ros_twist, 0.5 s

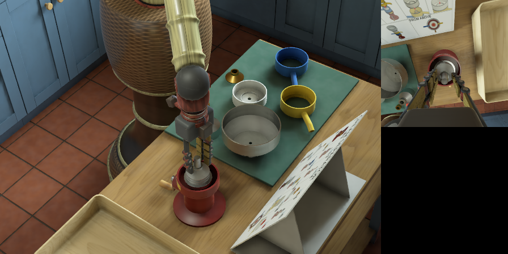R 628 -435 190, -1 1 -100, 0 -100 -1, 40. Camera 1427 -1200 1444, -51 48 -71, 71 70 -4

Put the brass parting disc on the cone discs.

twist: {linear: {x: -0.019, y: 0.032, z: 0.152}, angular: {x: 0.00, y: 0.00, z: 0.00}}
gripper: {position: 0.044}
